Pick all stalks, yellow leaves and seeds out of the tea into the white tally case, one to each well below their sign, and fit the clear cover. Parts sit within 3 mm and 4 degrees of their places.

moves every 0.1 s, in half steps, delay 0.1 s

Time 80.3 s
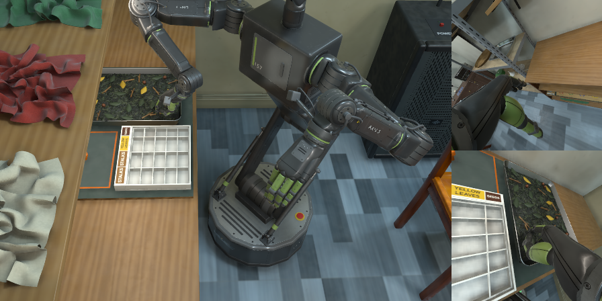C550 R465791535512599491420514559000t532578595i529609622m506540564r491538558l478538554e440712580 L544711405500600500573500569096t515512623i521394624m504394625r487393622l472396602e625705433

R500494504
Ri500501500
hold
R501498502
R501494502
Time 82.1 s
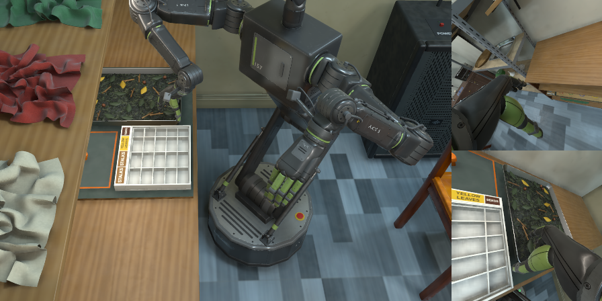C550 R465789535512599491420514559065t517493625i516605624m506542573r491539564l478538558e440710581 L544711405500600500573500569096t515512623i521394624m504394625r487393622l472396602e625705433

hold
hold
hold
hold
Rl501500500
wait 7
R488498508501494502500t500506502i500494502
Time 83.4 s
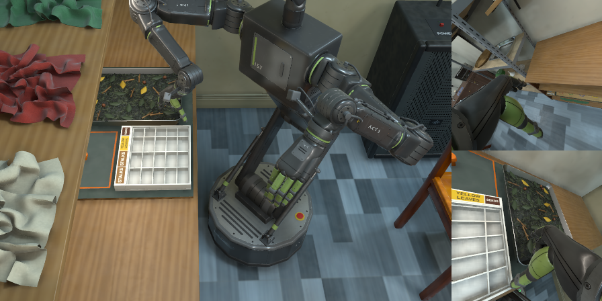C550 R465789535512599491420514559072t515488623i515605624m506543574r490540566l479539559e440710581 L544711405500600500573500569096t515512623i521394624m504394625r487393622l472396602e625705433

R474498515503486501500t500516501i500482498
R451498528502476504500t500516500
R432498543503466505500t500511498i500488492
R417498564503458505500t500507493i501488485
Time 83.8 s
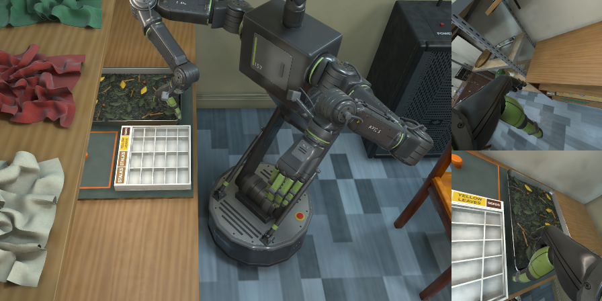C550 R457789538511599494413512547047t516503624i515587622m506543574r490540566l479539559e440709593 L545711405500600500573500569096t515512623i521394624m504394625r487393622l472396602e625705433

R413500582501454506500t500510486i501489487e540530667
R423500599502454508500t500510485i501490492e566546686
R436498612503456510500t501511489i501491498
R459500613500458509500t501511495i501494499
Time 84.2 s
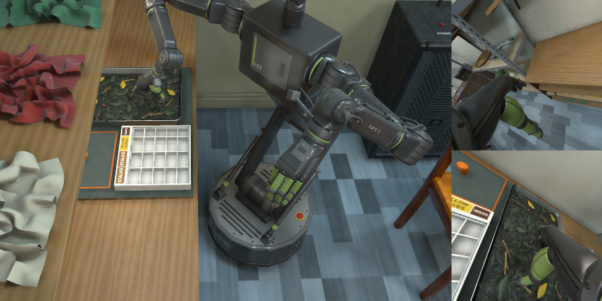C550 R439789557507600499402508516028t516515609i516573608m506543574r490540566l479539559e454717631 L544711406500600500573500569096t515512623i521394624m504394625r487393622l472396602e625705433

R476500613499458507500t501509498i501495499e644532644
R490504609500458509500t500502500i500497500e650510615
R501514599502460508500t500499500e637496583
R507522574499466507500t500501500
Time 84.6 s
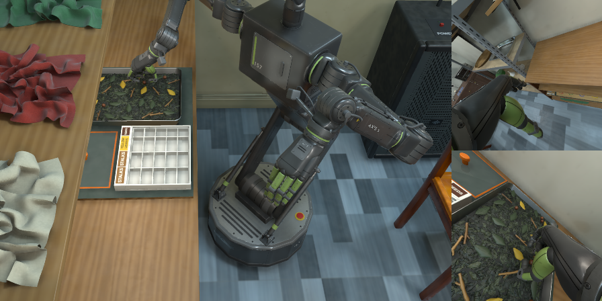C550 R433790581502600500401502485016t517524607i517567608m506543574r490540566l479539559e485721657 L544711406500600500573500569096t515512623i521394624m504394625r487393622l472396602e625705433

R507524548498474505500t500504500
R506522526499484503500t500501499i500498499
Rt500504498i501494498m500500498r500500498l500500498
Rt500501500i500501500m500501500r501500500l500500501
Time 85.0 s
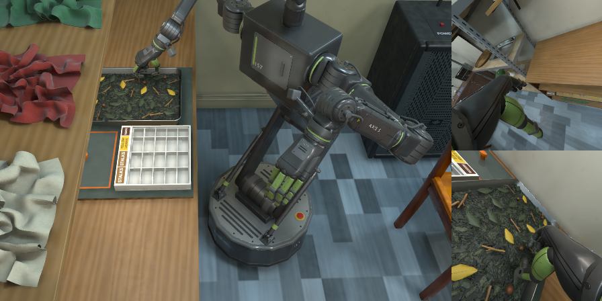C550 R435795590499600499405499468014t517526606i517566607m506543574r490540566l479539559e494719660 L545711406500600500573500569096t515512623i521394624m504394625r487393622l472396602e625705433

Ri500502501m500500501r500500501l500500501
Rm500500501
hold
hold
hold
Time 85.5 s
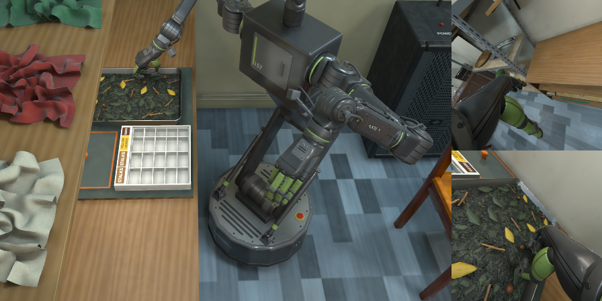C550 R435795590499600499405499469013t517527606i518566608m506543574r490540566l478539560e494719660 L544711406500600500573500569096t515512623i521394624m504394625r487393622l472396602e625705433

R499500498
hold
R500498500
hold
R500500500
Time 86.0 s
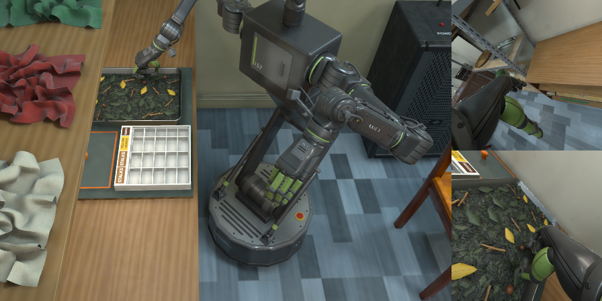C550 R434795590499600499405499469013t517527606i518566608m506543574r490540566l478539560e493719660 L544711406500600500573500569096t515512623i521394624m504394625r487393622l472396602e625705433

R496508495
R490518489
R487524486
R485524487
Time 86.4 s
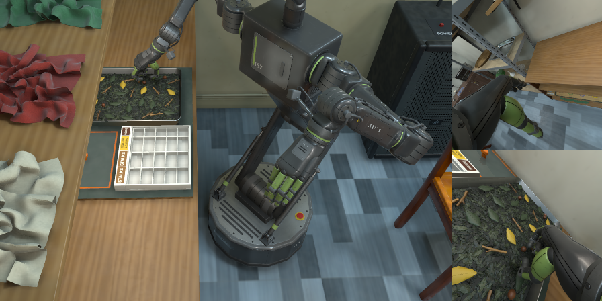C550 R433799588499600499405499469013t517527606i518566608m506543574r490540566l478539560e489720658 L544711406500600500573500569096t515512623i521394624m504394625r487393622l472396602e625705433

R491514491
hold
R502498499501502502500
hold
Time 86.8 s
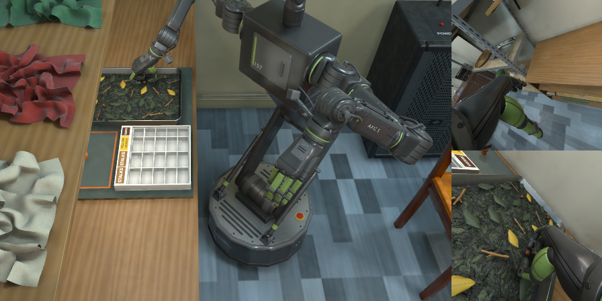C550 R431801587499600500405499469013t517527606i518566608m506543574r490540566l478539560e486721657 L544711406500600500573500569096t515512623i521394624m504394625r487393622l472396602e625705433

R500498500500500500500
hold
hold
hold
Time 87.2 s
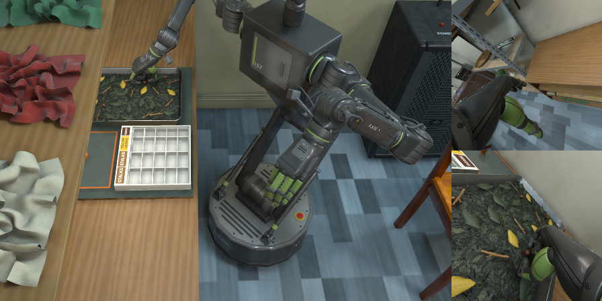C550 R431801587499600500405499469013t517527606i518566608m506543574r490540566l478539560e486721657 L544711406500600500573500569096t515512623i521394624m504394625r487393622l472396602e625705433

R503502501
R503508501
R500498500
hold
Rt501500500
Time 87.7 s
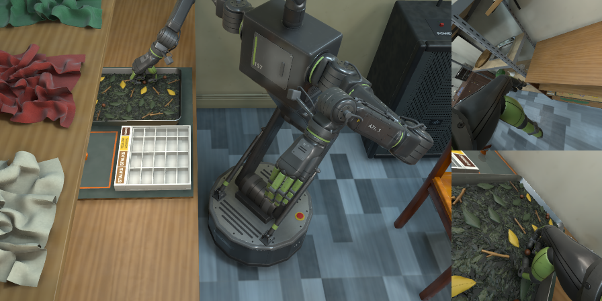C550 R431801587499600500405499469013t517527606i518566608m506543574r490540566l478539560e486720657 L545711406500600500573500569096t515512623i521394624m504394625r487393622l472396602e625705433

hold
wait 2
Rt500501500i500499500
Rt500505500i500495500
R503498501
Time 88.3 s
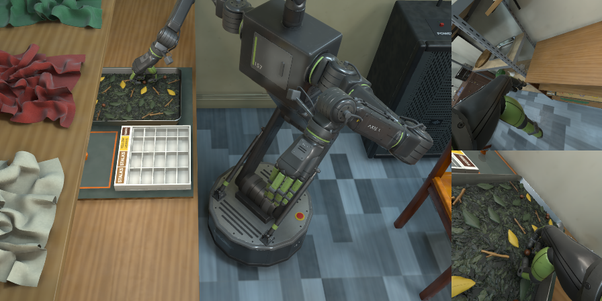C550 R431801587499600500405499469012t518528606i518566608m506543574r490540566l478539560e486720657 L544711406500600500573500569096t515512623i521394624m504394625r487393622l472396602e625705433

Rt500504500i501495500
Ri501495500
Rt500502500i501495500
Rt500501500i500499500
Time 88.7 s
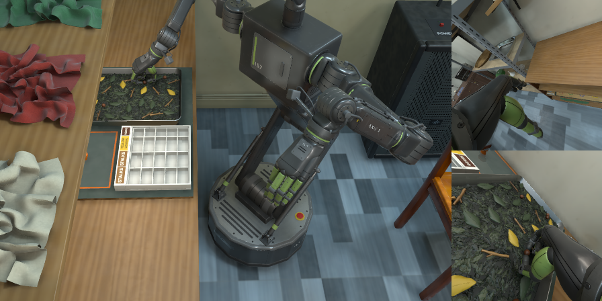C550 R432801587499600500405499469004t518532607i519559608m506543574r490540566l478539560e486720657 L544711406500600500573500569096t515512623i521394624m504394625r487393622l472396602e625705433

Rt500500499i500498499m500500499r500500499l501500499
R500500500m500500497r500500497l501500497
Rt500502499i500496499
Ri500497499m500500497r500500497
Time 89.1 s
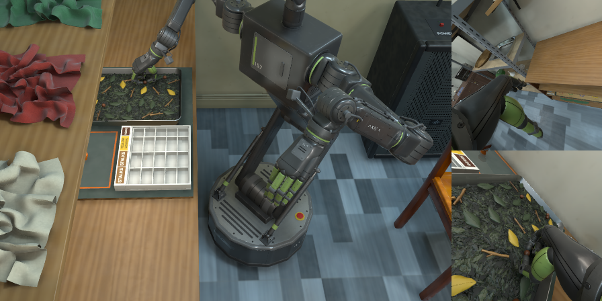C550 R432801587499600500405499469004t517532606i518558608m506543572r490540564l479539558e486720657 L544711406500600500573500569096t515512623i521394624m504394625r487393622l472396602e625705433

Rm500500497r500501498l500501498
Rr500501498
Rr500501498
R499496498
